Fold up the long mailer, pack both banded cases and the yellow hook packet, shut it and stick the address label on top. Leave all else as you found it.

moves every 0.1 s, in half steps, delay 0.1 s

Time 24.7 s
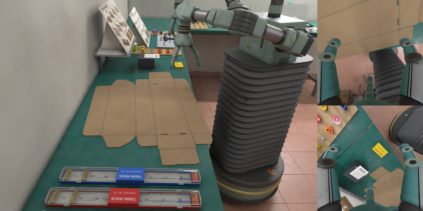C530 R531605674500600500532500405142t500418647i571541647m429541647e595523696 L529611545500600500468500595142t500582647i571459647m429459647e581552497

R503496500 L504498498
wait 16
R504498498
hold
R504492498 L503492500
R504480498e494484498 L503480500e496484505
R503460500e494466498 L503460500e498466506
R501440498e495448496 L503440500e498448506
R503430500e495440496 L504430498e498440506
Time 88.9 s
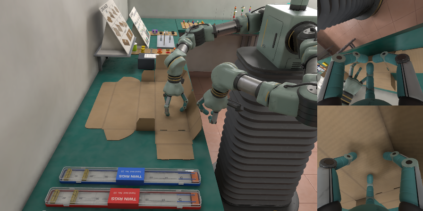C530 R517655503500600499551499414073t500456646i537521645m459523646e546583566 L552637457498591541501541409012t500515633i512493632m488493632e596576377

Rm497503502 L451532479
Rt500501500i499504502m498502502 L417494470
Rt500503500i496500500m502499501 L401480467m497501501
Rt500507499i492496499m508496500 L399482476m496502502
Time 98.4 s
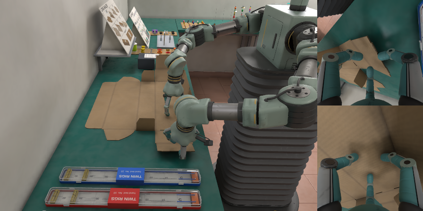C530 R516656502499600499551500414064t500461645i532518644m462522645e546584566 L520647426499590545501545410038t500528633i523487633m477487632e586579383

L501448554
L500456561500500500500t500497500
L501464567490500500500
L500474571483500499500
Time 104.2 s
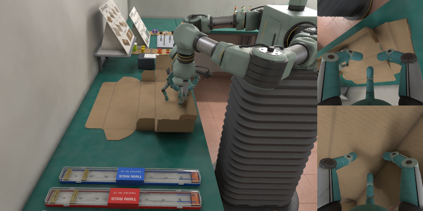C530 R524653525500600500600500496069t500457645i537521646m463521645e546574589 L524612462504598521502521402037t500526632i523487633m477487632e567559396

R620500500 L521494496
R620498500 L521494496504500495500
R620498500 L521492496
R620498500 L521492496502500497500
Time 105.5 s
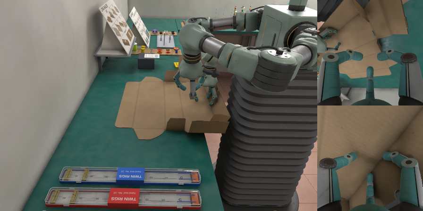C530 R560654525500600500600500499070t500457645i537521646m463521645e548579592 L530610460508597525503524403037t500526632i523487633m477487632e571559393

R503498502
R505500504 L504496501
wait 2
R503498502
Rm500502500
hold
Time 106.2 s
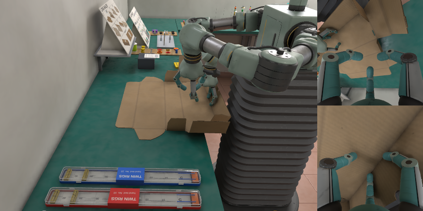C530 R561654525500600500600500499070t500457645i537521646m462521646e548579592 L530610460508597525503524403037t500526632i523487633m477487632e571559392

Rm500502499
R490492497500514500500 L492520504500500487500t500499500i498501499m502501499
R470482486500540500500 L473556509499502466500t500497499i495503498m505503498
R457478476500562500500m500499500 L457590512498502448500t500499500i498501499m502501499
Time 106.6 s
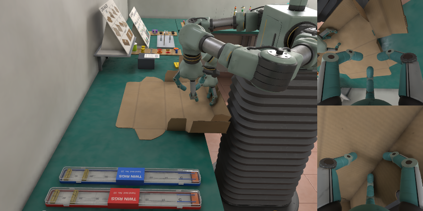C530 R560654525500600501600500496070t500457645i537521646m463523645e548579592 L530611460510596525503524403036t500526632i522487632m478487632e571559393

R455484467498572499500 L448608515498502438500t500497499i496502498m504502499
R463494460498574499500 L449606513499502440500t500501501i502499501m498499501
R469500455499578502500 L464576510501502457500
R471502449499582502500 L482542506
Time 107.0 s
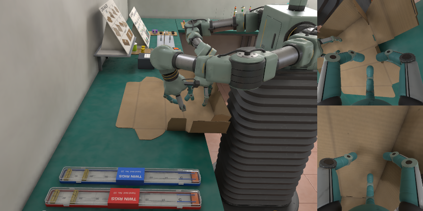C530 R553652520501600500592499461070t500457645i537521646m463522645e548581590 L523627462540589524509522403031t500524632i520488632m480488631e559565406

R471502446499586502500 L495514503
R471506446500586500500
R475516455500576500500
R479528465500560500500
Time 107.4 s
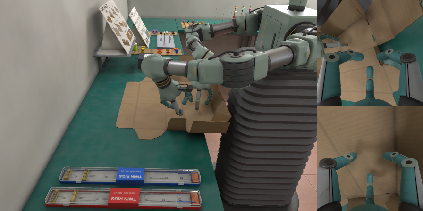C530 R549653512500600500567500426070t500457645i537521646m463522645e548586583 L521630462546586524510522403034t500525633i522487632m478487632e555567413

R486538479500538500500
R493538489
R500530497
hold
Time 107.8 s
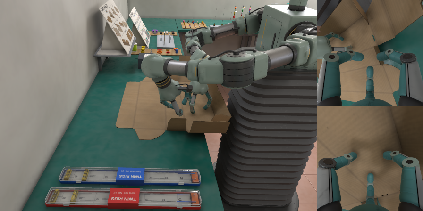C530 R546656508501600500549500413070t500456645i539520645m465522644e549591578 L521630462546586524510522403034t500525633i522487632m478487632e555567413

Ri498502501m497500502
Rt500502501i498502502m496500502
Rt500503501i498503502
Ri497503502m495501502
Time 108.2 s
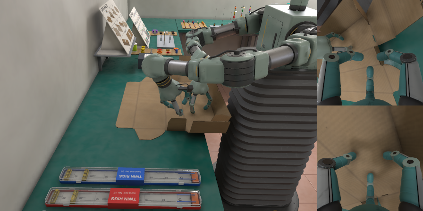C530 R546656508500600500549500413070t500455645i539520644m465521644e549591578 L521630462546586524510522403034t500525633i522487632m478487632e554568414

Rt500503501m494501503
Rt500504501i497504502
Rm493501503 L498498499
L498500499
Ri496504502m492501503
Rt500504500 L498500499
Ri496505502m491501502
Rt500505500m490501502
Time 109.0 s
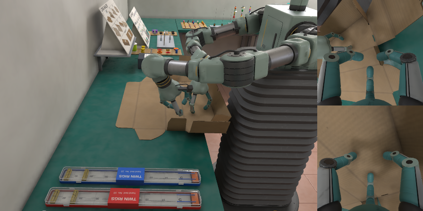C530 R546656508500600500549500413069t500456646i538521645m465521645e549591578 L521630462546586524510522403034t500525633i522487632m478487632e554568414

R502530501500500500500
Ri496505502m489501502
L500508500
Rt500505500 L500528503498500499500
Rm488501503 L500546503
L500560503
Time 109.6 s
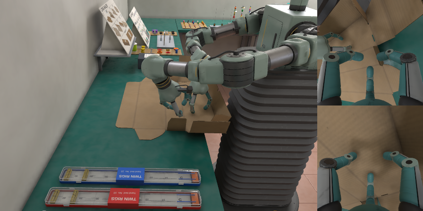C530 R546656508500600500549500413069t500456646i538521645m465521645e549591578 L521632462546586524510521403034t500525633i522487632m478487632e554568414

Rt500506500i496506502m487501503 L500564503
Rm486501502 L499566504
Ri495506501 L499556504
L500538503
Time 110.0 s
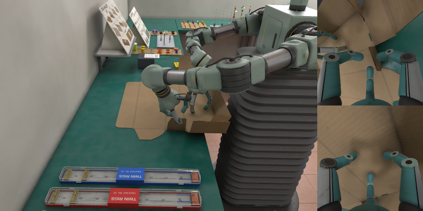C530 R546655508500600500549499413070t500457646i538521646m464521646e549591578 L521642463546586523510521403034t500525633i522487632m478487632e554574416

Rt500506499m488501502
hold
hold
Rm493500502
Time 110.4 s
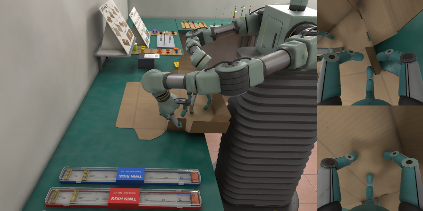C530 R546656508500600499549499413072t500459645i538521645m458522646e549591578 L521645463546586523510521403034t500525633i522487632m478487632e554576417

Rt500502500m495500502
Rm498499502 Lt500490504i494504502m506504502
Ri494506501m500499501
Rt500501500m501498501 Lt500489502i494504502m506504502
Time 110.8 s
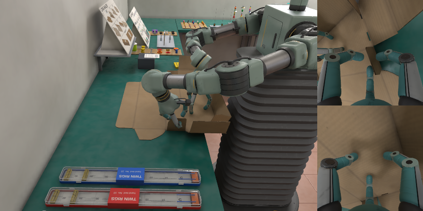C530 R546656508500600498549499413074t500459645i538521645m455523646e549591579 L521645463546586523510521403028t500521635i520489634m480489633e554576417

Rm503498501 Lt500486499i493504502m507504502
Rt500500501m504498501 Lt500485497i493504502m507503502
Ri493507501m506497501 Lt500485496i493504501m507504501
Rt500499500m507497501 Lt500484493i493504501m506504501
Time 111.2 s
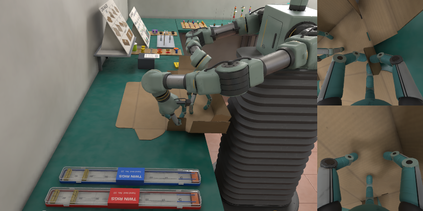C530 R546656508500600499549499413073t500459645i538522645m456523646e549591579 L521645463546586523510521403009t500507637i513492637m487491637e554576417

Rm508497501 Lt500482489i494506501m505507501
Rt500499500i495504501m509497501 Lt500481488i496508501m504509501
Rt500499501m510498501 Lt500482488i498512501m502513501
Rm510498501 Lt500482487i499514500m501514500
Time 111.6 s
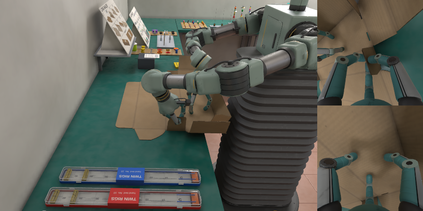C530 R546656508500600498549498413072t500458645i535525645m458522646e549591578 L521645463546586523510521403006t500502638i511489642m489489642e554576417

Rm511498500 Lt500482487i499514500m501514500
Rm511498500
Ri497501502m512498500 L503504500
Rt500498501i498500502m512498500
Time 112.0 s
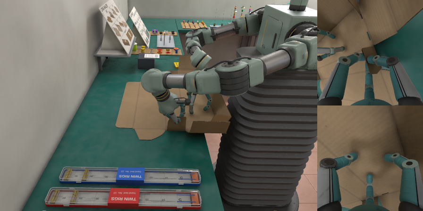C530 R546656508500600499548499412071t500458645i535526645m460522646e549591578 L521644463546586524510521403005t500501639i511489645m489489645e554576417

hold
Ri499499502m509498500 L506502499498500503500
Rt500498501i499498502 L508496499497500508500
Ri500498502m506499500 L516492500494502518500
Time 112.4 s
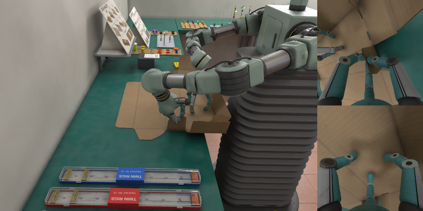C530 R546656507500600499549499413067t500458645i535525645m466521645e549591578 L521644463545586524510521403005t500500638i511489646m489489645e554576417

Ri500498502m504499500 L524488501492504527500
Rt500498501i501497502m503499500 L532488502489504537500
Ri501496502 L539488503488504541500
Rm501500501 L543492504487504546500
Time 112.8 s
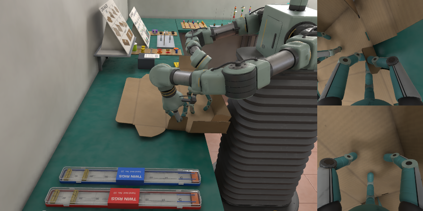C530 R546656507500600499548499412067t500457645i535525645m467520645e549591578 L523643463533592519506518402006t500501639i510489646m488489646e557575411

Ri502496502 L548494504487504546500
Ri502495502m500500501 L548498504488502544500
Ri503494502m499500501 L545500505490502538500
Rm498501501 L540504504491500531500
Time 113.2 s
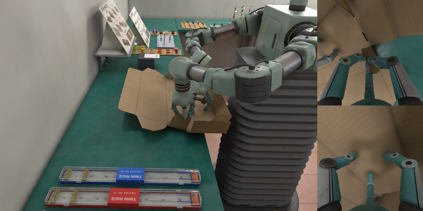C530 R546656507500600499548499412067t500457645i535524645m467520645e549591577 L527642463510599513501513401006t500501639i510488645m488489646e563573402

Ri504493501m497501501 L536506503492500527500
L536510503490500525500e514502486
Ri505493501m496502501 L534512502490500525500e513502487
Ri505492501m495502501 L536514500491500524500e511502489
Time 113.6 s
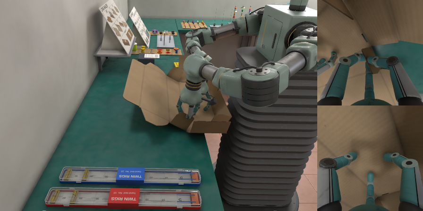C530 R546656507500600500548500412067t500457645i535524645m467520645e548591577 L530642464494599509499509400006t500501639i510488645m488489646e567573398

Rt500499501m494502501 L536516500491500524500
Ri506491502m493502502 L538520500491498521500
Rm492503502 L541526499488498518500
Ri507490502 L544532499487498513500
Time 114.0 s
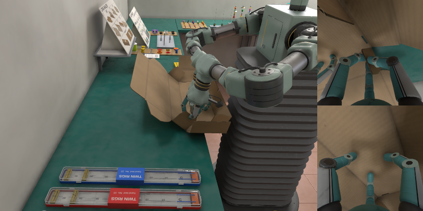C530 R546656507500600500548500412067t500456645i536523645m467520645e548591577 L534642464480598505498505400006t500500638i509488645m488489646e569573396

Rt500500501m491503502 L545538498i499513500
Rm491504502 L542542498i499515500
Rm491503502 L541546497495498496500i499515500
Ri504496502m491503502 L537548496i499515500
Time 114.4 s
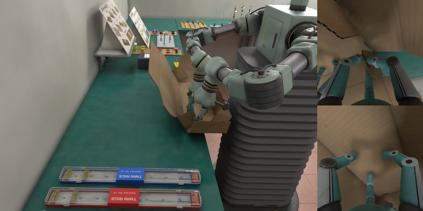C530 R546656507500600499549499413069t500457646i539518645m464521645e549591577 L539645464474597502498502400007t500499637i507486647m487488646e569575396

Rm491503501 L531548494i499515500
L525546494i499515499
L521544493
L515540494
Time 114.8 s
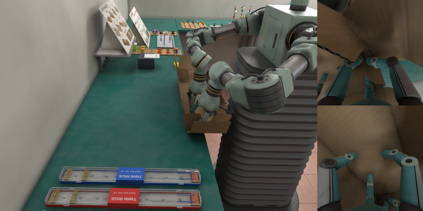C530 R546656507500600499549499413071t500458646i540516645m461522645e549591577 L543650464475597502499501400009t500497635i504485648m486488647e570578396

Rt500498501i500502502
Ri500503502m496502501
Ri499504502
Ri499505502
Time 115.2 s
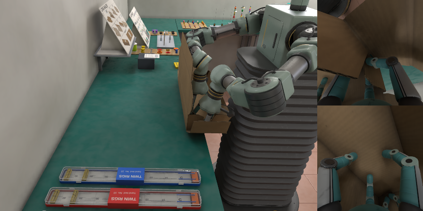C530 R546656507500600500549500413072t500458646i540516645m460523645e549591577 L545652464475597502498502400010t500497635i502484648m485487647e571580396

Ri498506502m498501502
Rt500497501i498506502m499500502
R503514512i499504502
R503486525500500503500t500496500i499505502m500500501 L501514496
R498472560501500508500i498506502m501499501
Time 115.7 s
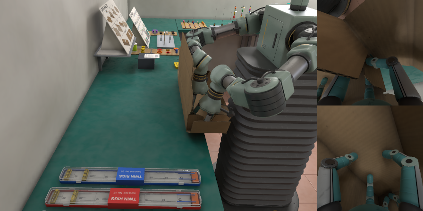C530 R546655508500600499549499413072t500458646i539517646m459524646e549591578 L545653464475597502498502400010t500497635i502484648m485487647e571580396

R493470609502500520500i498506501
R488474654501500531500t500501500i498502500m503498500
R488486682501500537500t500502500i499499499m503499499
R482492677501500534500
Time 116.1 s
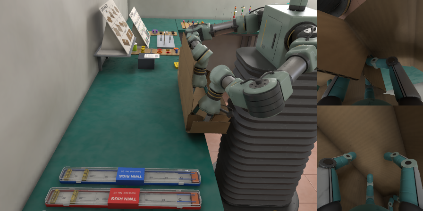C530 R544652524490600500549505413073t500455646i537524647m461522647e550587590 L544653464475597502498502400010t500497635i502484648m485487647e571580396

R474496655500498526500i500498499e564472645
R463498614500498516500 L497512495
R458498569 L485512496
R448498533 L462512496
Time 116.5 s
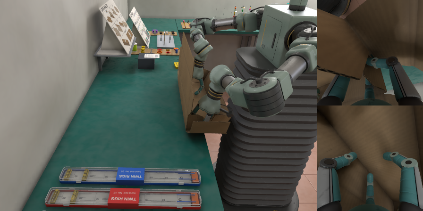C530 R540652546477597499548511413070t500457646i537521646m463522646e559583614 L544653464475597502499501400010t500497635i502484648m485488647e571580396

R434498512 L438512497
R414498506m499499500 L417512498e472494529
R402498504500502500500m499498500 L403512500
R395500504 L392512501497500498500
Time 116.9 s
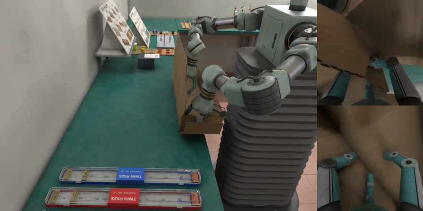C530 R530652549476597500548512413070t500457646i537521646m463522646e560582617 L536653464475597501499501400010t500496635i501483648m485489647e569580397

R394500502 L392512501
R401498503 L399512502
R415498504 L413512500
R435498502 L432512499
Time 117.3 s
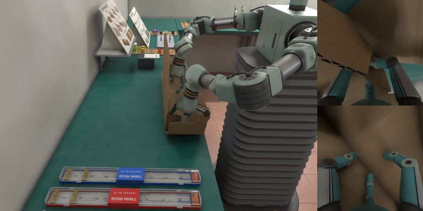C530 R514652550477597500548511413070t500457646i537521646m463521646e557581613 L520653465476597501499501400010t500496634i500483647m485490647e564579402

R455498502m499500500 L451512497
R472498500 L473512499
hold
L496512499
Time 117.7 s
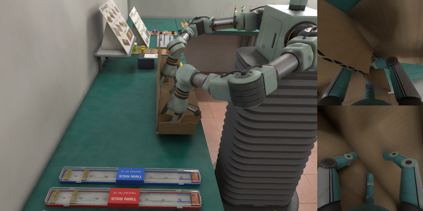C530 R507652550476597500548511413069t500457646i537521646m464522646e556581610 L512653465476597501499501400010t500496634i500483647m484490647e562579405

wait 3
Rm498499500
hold
R500500497
hold
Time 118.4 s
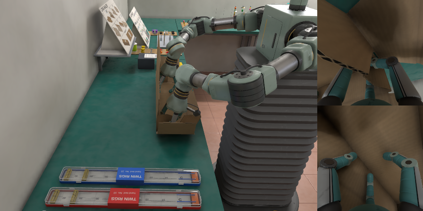C530 R506652550476597500548511413070t500457646i537521646m463521646e556581610 L512653465475597501499501400010t500496634i500483648m484490647e561579406

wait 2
R523472506500494497500t500504496i497498495m503498495
R545444518497484495500t500509492i490494487m510494487
R555416533495474491500t500512488m510495488
R551404548493464487500t500511491i491495492m510495492
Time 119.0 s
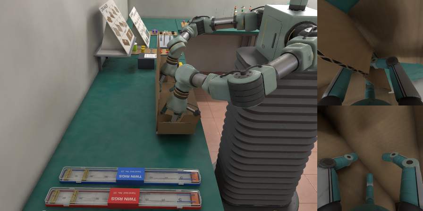C530 R508649550477597499550511414060t500461642i532519641m467518641e556580611 L512653465476597501499501400010t500496634i500483648m484490647e561579406

R543402562491458485500i492495497m509495497
R537406573492456484500i490494499m510495499
R537424585492456484500t500503499i495497500m505497500
R537442598491458485500t500505499i495497500m504498500
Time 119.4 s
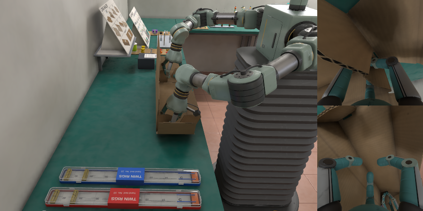C530 R516635559484598491566504425035t500472633i521512633m479512633e562570623 L512653465475597501499501400010t500496634i500483648m484490647e561579406

R538464609491462485500t500506500i497498500m503498500
R537480614493464487500t500505500
R533496610493470489500t500504500
R527506598495476491500t500501500
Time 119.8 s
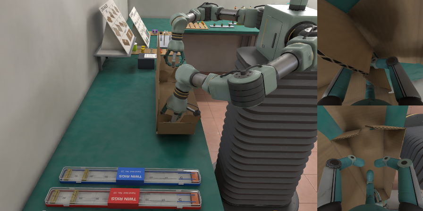C530 R521628574494599485580496441024t500478633i516509633m483510633e572565635 L512653465475597501499501400010t500496634i500483648m484490647e561579406

R519510569t500502499i495498498m504498498
R512506540t500502500i499500500m501500500
Rt500503499i497498498m503498498
Rt500502500i502501501m499501501
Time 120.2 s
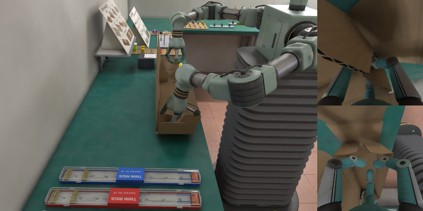C530 R525629587500598482586491449018t500480632i514508632m486508632e580565641 L512653465475597501499501400010t500496634i500483648m484490647e561579406

hold
Rm498501501
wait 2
R500498497
R499498494
hold
